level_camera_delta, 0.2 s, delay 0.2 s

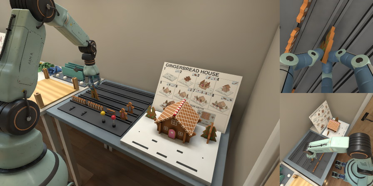R -288 457 896, 0 100 0, 51 0 86, 4, tips 0 -13 146, 6 6 144, -6 5 144. Base. Camera 573, 0 49 87, 100 -1 0

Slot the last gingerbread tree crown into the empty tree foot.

R546453481500522500496t500517491i492488493m508487492 B500500500
